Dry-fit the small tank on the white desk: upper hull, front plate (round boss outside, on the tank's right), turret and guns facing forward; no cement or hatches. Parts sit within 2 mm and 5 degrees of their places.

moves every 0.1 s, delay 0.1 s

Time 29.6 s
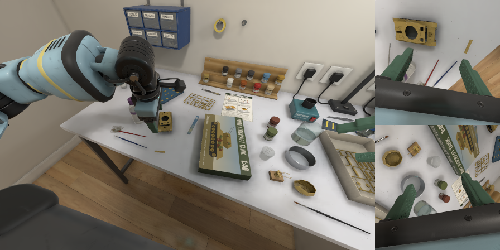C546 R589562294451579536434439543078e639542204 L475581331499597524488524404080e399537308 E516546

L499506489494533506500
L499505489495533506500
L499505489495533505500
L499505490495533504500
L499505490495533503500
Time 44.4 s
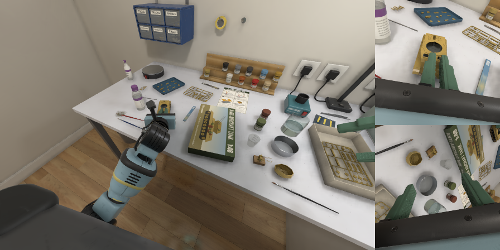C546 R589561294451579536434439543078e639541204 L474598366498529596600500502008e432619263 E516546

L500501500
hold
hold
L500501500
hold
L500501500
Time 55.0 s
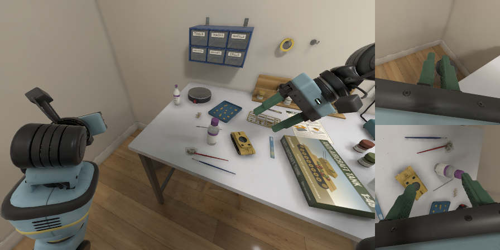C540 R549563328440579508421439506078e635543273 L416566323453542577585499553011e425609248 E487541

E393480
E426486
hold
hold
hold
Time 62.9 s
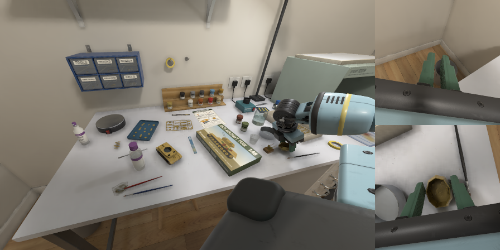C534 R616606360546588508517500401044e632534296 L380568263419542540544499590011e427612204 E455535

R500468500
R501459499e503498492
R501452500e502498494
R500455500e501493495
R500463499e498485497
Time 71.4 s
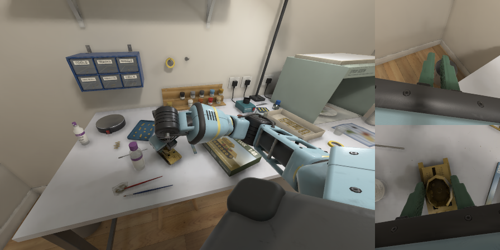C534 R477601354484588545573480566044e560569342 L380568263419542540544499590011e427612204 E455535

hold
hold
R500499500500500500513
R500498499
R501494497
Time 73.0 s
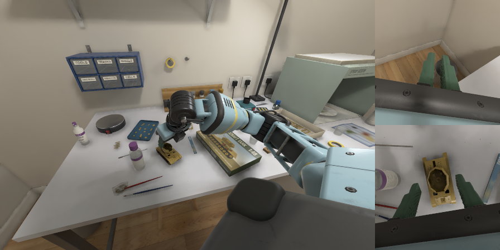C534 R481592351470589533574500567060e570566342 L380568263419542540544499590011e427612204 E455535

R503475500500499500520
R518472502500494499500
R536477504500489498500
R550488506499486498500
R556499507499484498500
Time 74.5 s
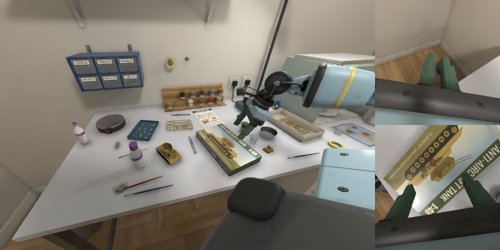C534 R556584359464593505508498600080e627527302 L380568263419542540544499590011e427612204 E455535

R559504506500482497500
R559504506500483497500
R558504507499483497500e503504495
R555504507499484497500e502506499
R548504506500486497500e501504500
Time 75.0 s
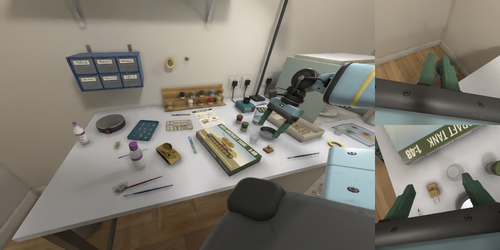C534 R588586363468594493476499597080e631527294 L380568263419542540544499590011e427612204 E455535

R539503504500489497500e499502504
R528502503500492498500
R518502502500494499500
R508501502
R502500501
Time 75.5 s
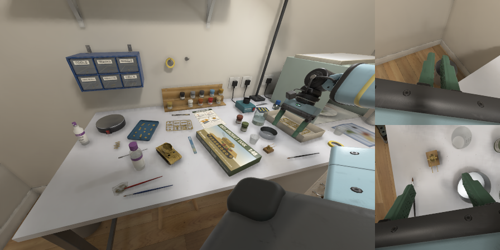C534 R605587365472595488460500592080e631528295 L380568263419542540544499590011e427612204 E455535

hold
hold
R499514498500500499460
R498527495500500499460
R498527495500500500460
R499520496500500500467
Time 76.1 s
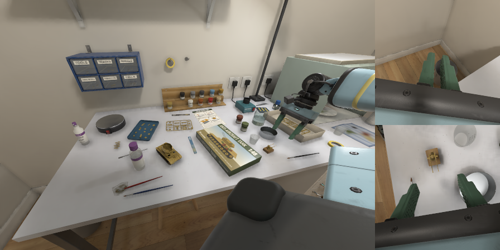C534 R605593364473595488460500592059e631529295 L380568263419542540544499590011e427612204 E455535

R500511498
R500504499
hold
hold
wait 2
R498507499
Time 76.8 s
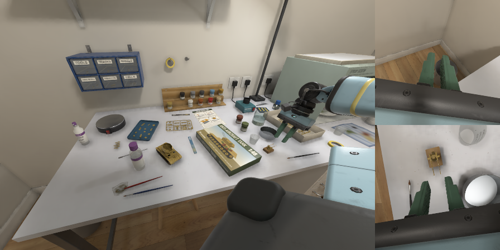C534 R604598363473595488460500592026e631529295 L380568263419542540544499590011e427612204 E455535

R496514499500500501500
R495515499
R496512499
R497511498e501505500
R498509498
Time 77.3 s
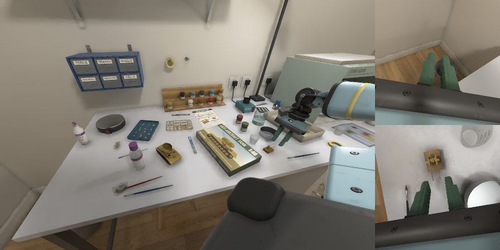C534 R603604362472595488460500592026e631530296 L380568263419542540544499590011e427612204 E455535

R499505499
R499502500
hold
hold
R500500500500500500485
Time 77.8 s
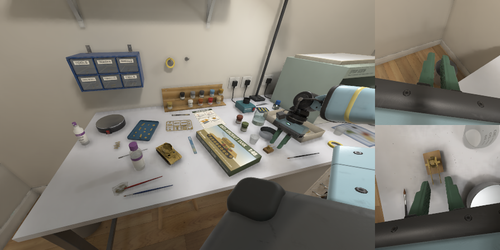C534 R602607362472595488460500592026e631532296 L380568263419542540544499590011e427612204 E455535

hold
hold
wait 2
R500500500500500500497
R500498500500500500497
R501490500
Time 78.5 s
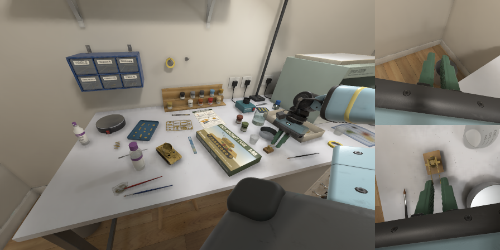C534 R602607362472595488460500592014e631532296 L380568263419542540544499590011e427612204 E455535

R501481500
R500471500
R500465500
R500470500
R500479500
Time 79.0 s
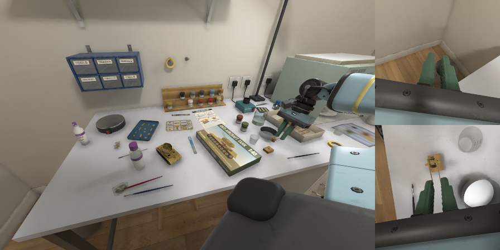C534 R602593362472595488460500592014e632529294 L380568263419542540544499590011e427612204 E455535

R500490500
R500497500
hold
hold
B500501501
B497505506
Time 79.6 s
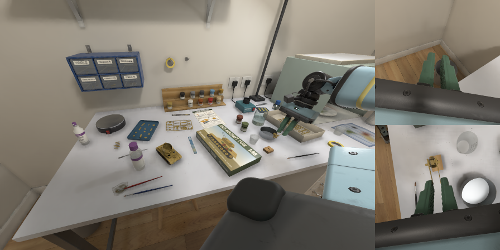C534 R602589362472595488460500592014e632527293 L380568263419542540544499590011e427612204 E455535

B492510515
B489513519
B492511515
hold
hold
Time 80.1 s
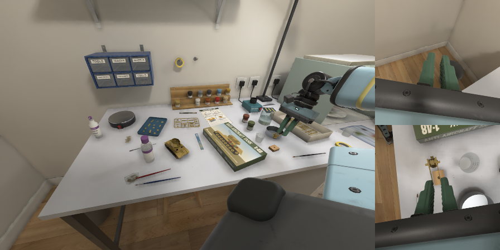C534 R602589362472595488460500592014e632528294 L380568263419542540544499590011e427612205 E455535

hold
hold
hold
hold
hold
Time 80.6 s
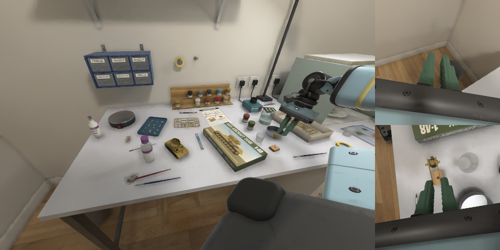C534 R602589362472595488460500592014e632527294 L380568263419542540544499590011e427612204 E455535

R489495499497504499500
R476489497495508497500
R461485495492512495500
R450483493490515493500
R443489493490517492500
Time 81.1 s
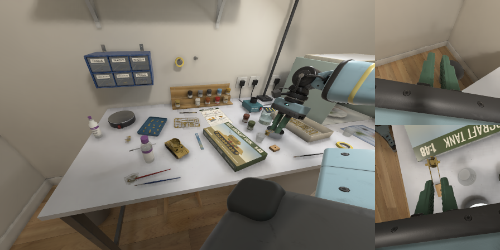C534 R589584360475595483474510596014e630526297 L380568263419542540544499590011e427612204 E455535

R440496494492518491500e485507529
R438500494495518491500e483514532
R438500494497519490500e480522535
R439500494498520491500e474530539
R438500495500520492500
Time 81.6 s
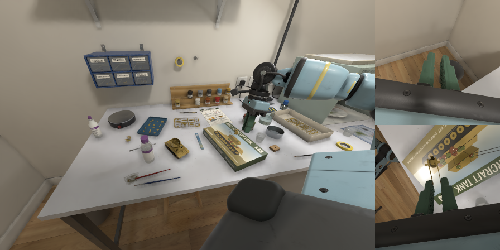C534 R556582357487597479510522597014e621531313 L380568263419542540544499590011e427612204 E455535

R438501495502520492500
R438500496503520492500e449550540
R438500496504521493500e442539535
R438500496506521494500e441520529
R439505496507521496500e449504522
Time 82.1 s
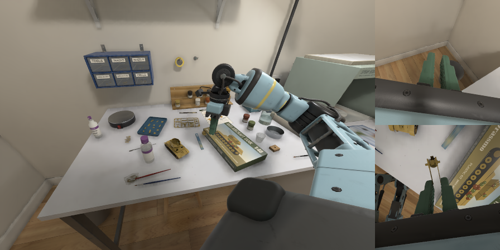C534 R522583355494599488548513587014e596554335 L380568263419542540544499590011e427612204 E455535

R442509497509521498500e456497516
R453513497508518500500e466499510
R463514498506515501500e474503506
R474513500505511502500
R483509500503507501500
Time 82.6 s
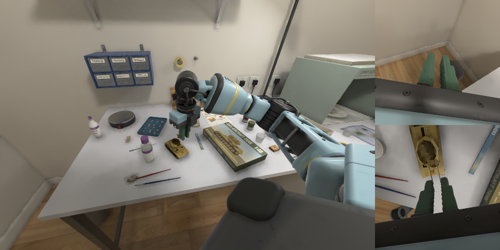C534 R496589353496600504575501567014e573556343 L380569263419542540544499590011e427612203 E455535

R492504499
R498501500501501501500
hold
hold
R500507500
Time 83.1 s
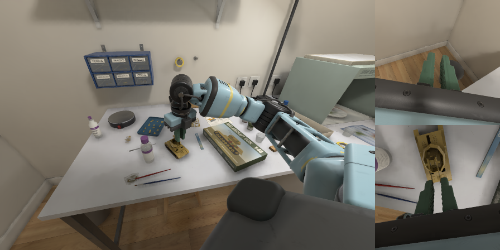C534 R493590353495600506578500563014e569557344 L380569263419542540544499590011e427612203 E455535

R500512500499499500500
R500513501
R500512501
R500508501
R500505500
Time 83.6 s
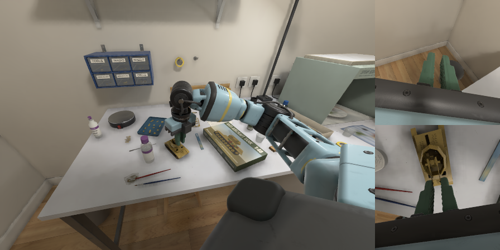C534 R493596354495600505577501564014e570559343 L380569263419542540544499590011e427612203 E455535

R500504500
R500504500
hold
R500501500
R500501500
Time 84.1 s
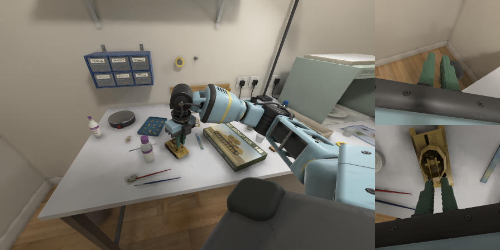C534 R493598354495600506577501564014e570560343 L380569263419542540544499590011e427612203 E455535

R500501500
R500501500
R500501500
R500501500
R500501500501500500500
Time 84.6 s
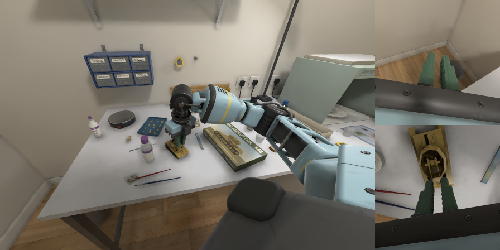C534 R493598354495600506577501564014e570560343 L380569263419542540544499590011e427612203 E455535

R500502500502500501500
R500502500502500502500
R500502500502500502500
R500502499502500502500
R500502499503500502500
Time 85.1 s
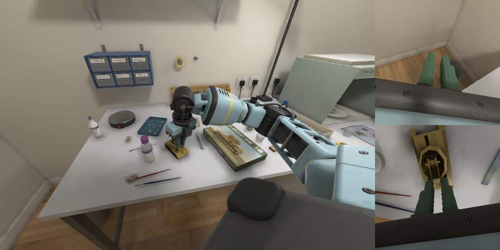C534 R493599354492599509577500564014e572560343 L380569263419542540544499590011e427612203 E455535

R500501500503500503500
R501501500503499503500
R501502500504500503500
R500502500504500503500
R500502499503500503500
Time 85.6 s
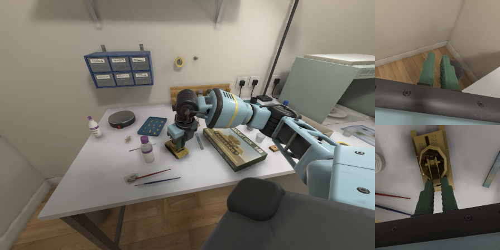C534 R493600353487598515577500564014e575561342 L380569263419542540544499590011e427612203 E455535

R500502500503500503500
R501502500504500503500
R500501500503500503500
R500501499503500502500
R500501500503500502500
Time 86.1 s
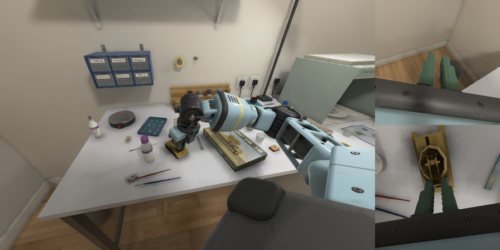C534 R493601353482596521577501564014e579561341 L380569263419542540544499590011e427612203 E455535

R500502500
R500501500501500501500
R500500500
hold
hold
hold
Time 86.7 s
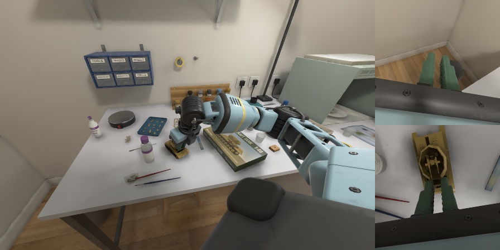C534 R493601353480595524577500564014e580561340 L380569263419542540544499590011e427612203 E455535

R500500500500500500508
hold
hold
hold
R502497498
R505492494
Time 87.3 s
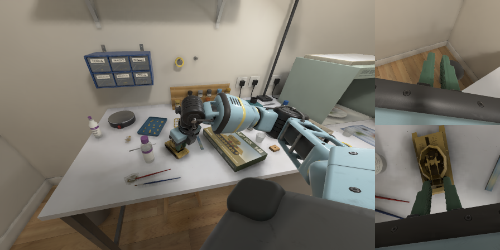C534 R493601353480595524577500564022e580561340 L380569263419542540544499590011e427612203 E455535

R506485493
R505479494
R504471496
R504464496
R503465496e496486503
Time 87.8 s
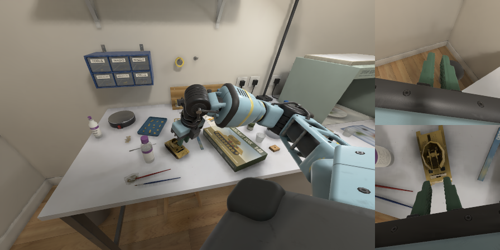C534 R496590350480595524577500564022e582558341 L380569263419542540544499590011e427612203 E455535

R502474497
R502485499
R501494499
hold
R499500500
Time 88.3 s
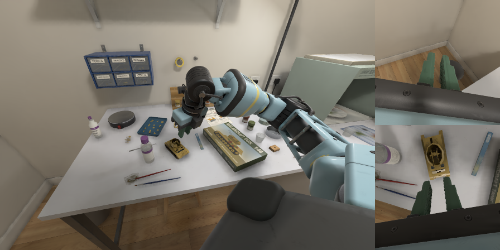C534 R497580349480595524577500564022e580553342 L380569263419542540544499590011e427612203 E455535

hold
R500508500498500498529
R500520500495501496500
R500532500493501494500
R500539499492501493500
R500536499492501494500
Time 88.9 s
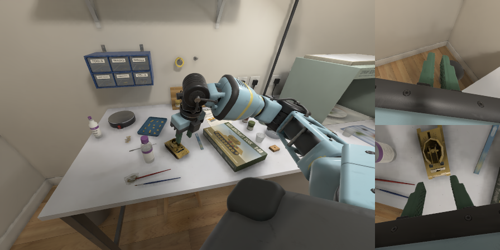C534 R497588349485597518577500564050e578556342 L380569263419542540544499590011e427612203 E455535

R500526499494500496500
R500514499497500497500
R500505500
hold
hold
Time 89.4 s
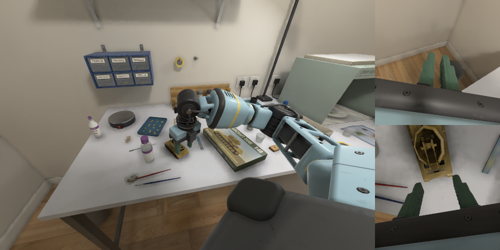C534 R497600348493599509578500563051e576560342 L380569263419542540544499590011e427612203 E455535

R500501500500500500495
R500503500
R500505500
R500505501
R500505501
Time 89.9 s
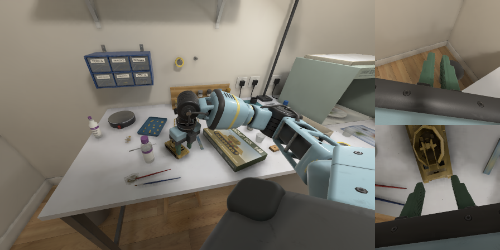C534 R497601348493599509578500563046e576561342 L380569263419542540544499590011e427612203 E455535

R499505500
R499506500
R500506501
R500506501
R500505500
